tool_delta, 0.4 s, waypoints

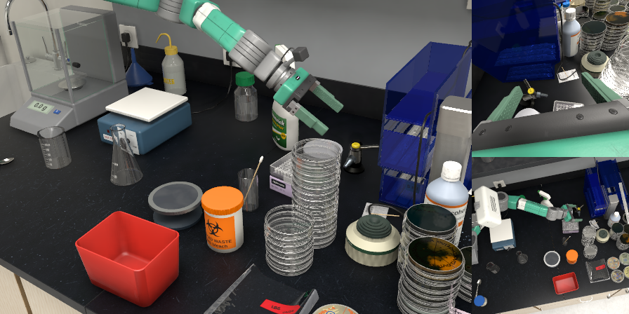R 181 481 999, 74 57 -35, -42 0 -91, 110. Camera 675, -2 50 87, 100 5 0

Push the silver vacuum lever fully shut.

done
